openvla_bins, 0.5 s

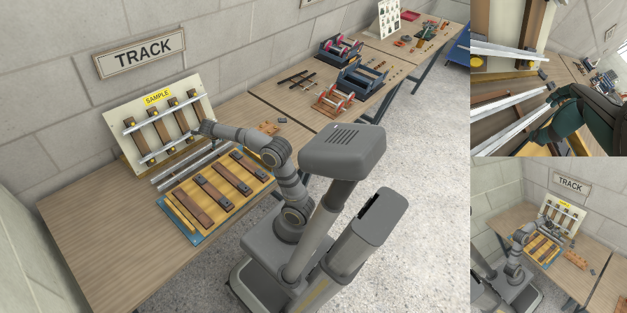R -82 -64 1253, -2 67 74, 41 -67 62, 58, tips 13 4 104, 18 74 105, 3 75 105. Base. Camera 969, 4 -67 -74

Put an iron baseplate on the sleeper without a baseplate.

128 128 128 128 128 128 183 128 128 128 128 128 128 128 128 128 129 27 128
